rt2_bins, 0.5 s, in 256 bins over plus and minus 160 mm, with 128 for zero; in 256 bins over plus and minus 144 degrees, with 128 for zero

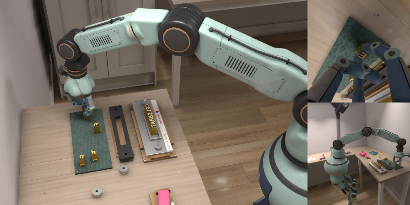R 626 -191 41, 0 1 -100, -93 -36 -1, 24, tips 0 29 102, 15 7 147, -14 6 145. Base. Camera 320 775 922, 6 -76 -65, -100 -7 0

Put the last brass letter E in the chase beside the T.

0 127 129 152 128 128 129 238 128 128 128 128 128 128 128 128 128 128 128 128
